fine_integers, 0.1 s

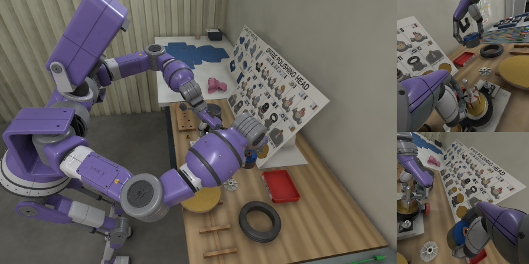R 639 -215 154, 0 0 -100, 71 70 0, 51, tips 15 10 124, 24 76 126, 6 76 126, -10 43 55. L 548 -39 72, -10 -18 -98, -88 47 0, 0, tips 17 -38 106, 20 -52 108, 7 -44 69, -10 -40 61. Base. Camera 369 -699 703, 15 75 -65, 98 -17 3
63880,-21540,15424,12107,28974,28,5088,1487,1019,12419,2399,7604,12561,618,7612,12588,-987,4310,5522,54820,-3891,7178,15145,-25356,1578,0,1704,-3780,10618,1955,-5223,10771,675,-4412,6851,-974,-4049,6064,0,0,0

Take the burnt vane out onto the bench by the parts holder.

63833,-21545,15583,12105,28969,27,3612,1590,2828,12214,2282,6686,12426,618,6697,12325,-985,4314,5515,54766,-3833,7488,15146,-25364,1576,0,1791,-4119,10463,1985,-4885,10614,676,-4413,6550,-975,-4159,5844,-1,-2,0
